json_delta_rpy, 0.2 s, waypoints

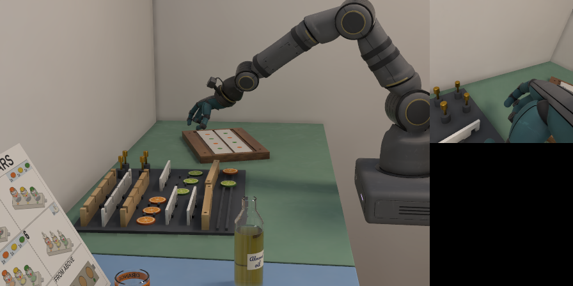R 622 -90 987, 47 29 -83, 53 -85 0, 34, tips 12 7 93, 12 71 94, 5 37 62. Base. Camera 345 1515 1370, 13 -96 -25, -99 -13 -1

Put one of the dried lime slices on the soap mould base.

{"arm": {"position": {"x": 0.3, "y": -2.5, "z": -71.3}, "rotation": {"roll": -0.1, "pitch": -0.1, "yaw": 0.0}, "grip": 0.42, "thumb": {"thumb_x": -0.2, "thumb_y": 0.3, "thumb_z": -0.1}, "index": {"index_x": 0.1, "index_y": -0.1, "index_z": -0.6}, "middle": {"middle_x": -0.1, "middle_y": 0.3, "middle_z": -0.3}}, "base": {"forward": 0.0, "left": 0.1, "turn_left": 0.0}}
